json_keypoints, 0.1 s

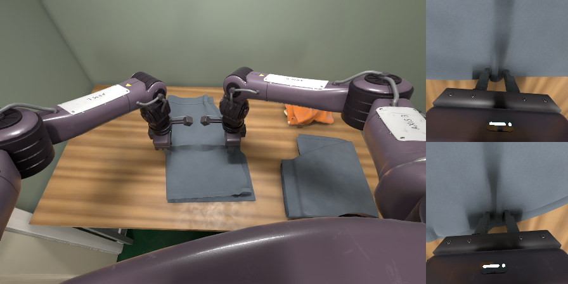R 497 -179 836, 0 0 -100, 98 -22 0, 33. L 548 41 837, 1 0 -100, -98 22 -1, 33. Base. Head -14 57. Camera 123 -18 1494, 52 -13 -84, -25 -97 0
{"right": {"points": [497.1, -178.4, 956.4, 471.0, -173.2, 836.5, 522.5, -184.8, 836.4]}, "left": {"points": [546.1, 41.1, 957.1, 522.0, 47.1, 836.8, 573.4, 35.5, 837.5]}, "base": [0.0, 0.0, 0.000], "head": [-0.251, 0.999]}

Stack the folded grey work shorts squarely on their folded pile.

{"right": {"points": [497.2, -179.8, 953.5, 475.8, -175.6, 833.6, 517.6, -185.0, 833.5]}, "left": {"points": [547.0, 41.4, 955.3, 526.6, 46.6, 835.2, 568.3, 37.2, 835.4]}, "head": [-0.252, 0.998]}
